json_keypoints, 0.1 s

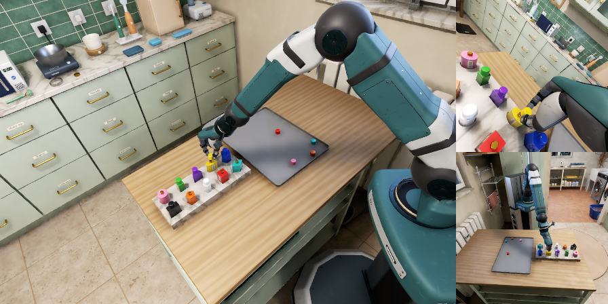R 591 -318 866, 4 7 -100, 81 -58 0, 7, tips 15 30 124, 16 59 126, 7 44 63. Base. Camera 438 335 1550, 9 -69 -72, -100 -4 -9
{"arm": {"points": [586.0, -326.2, 985.7, 580.5, -310.4, 866.2, 602.2, -325.9, 866.1], "thumb": [15.3, 29.8, 124.2], "index": [15.7, 58.9, 125.6], "middle": [6.6, 44.2, 63.3]}, "base": [0.0, 0.0, 0.000]}

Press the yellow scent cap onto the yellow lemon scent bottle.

{"arm": {"points": [587.6, -323.4, 981.8, 585.0, -309.4, 862.2, 601.3, -321.1, 862.2], "thumb": [16.3, 42.1, 121.2], "index": [17.7, 46.6, 121.6], "middle": [6.6, 44.2, 63.2]}, "base": [0.1, 0.0, 0.000]}
